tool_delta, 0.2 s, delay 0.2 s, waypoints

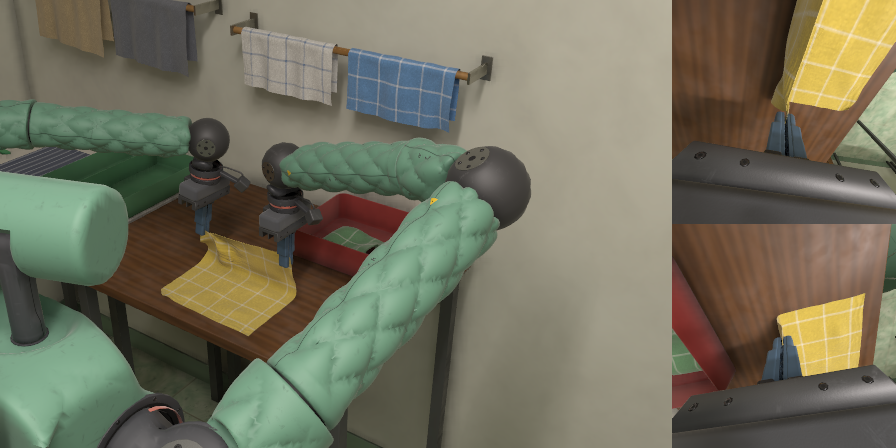R -88 815 1328, -1 100 0, -56 -1 -83, 2. L -274 812 1449, -12 99 2, -53 -5 -85, 2. Camera 903, 1 48 88, 100 -2 0

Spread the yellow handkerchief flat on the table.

R505544506526500500501 L504546506509497500501
